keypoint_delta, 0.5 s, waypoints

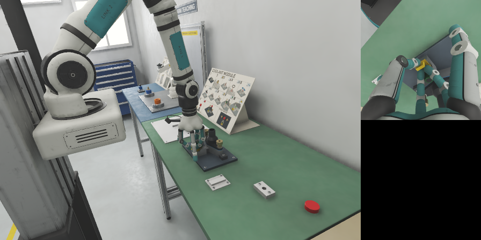R 2 463 780, 0 100 0, 94 0 35, 14, tips 0 -15 146, 89 -29 145, 9 12 147, -9 12 146, -98 -32 142. Base. Camera 515, -4 40 92, 99 11 0

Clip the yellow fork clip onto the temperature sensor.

R500500498496500499505500502t500499500i522493485m501502500r500500500l490496492 B500500500
